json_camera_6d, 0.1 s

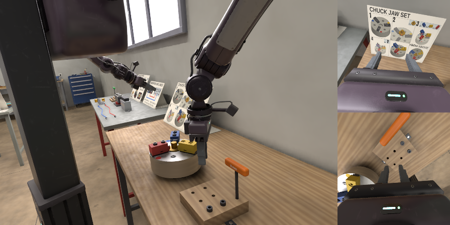R 100 132 612, 10 96 25, -28 27 -92, 28. L -106 -142 1243, 75 37 55, 53 17 -83, 70. Base. Camera 1232, -10 -96 -26
{"right": {"position": [0.100, 0.132, 0.612], "rotation": [0.955, -0.021, -0.296, -0.279, 0.272, -0.921], "gripper": 0.028}, "left": {"position": [-0.106, -0.142, 1.243], "rotation": [0.398, -0.915, 0.067, 0.525, 0.167, -0.834], "gripper": 0.070}, "base": [0.000, 0.000, 0.000]}

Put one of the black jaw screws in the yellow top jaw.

{"right": {"position": [0.128, 0.155, 0.582], "rotation": [0.993, -0.113, 0.037, 0.064, 0.247, -0.967], "gripper": 0.028}, "left": {"position": [-0.106, -0.142, 1.243], "rotation": [0.398, -0.915, 0.067, 0.526, 0.167, -0.834], "gripper": 0.070}, "base": [0.000, 0.000, 0.000]}
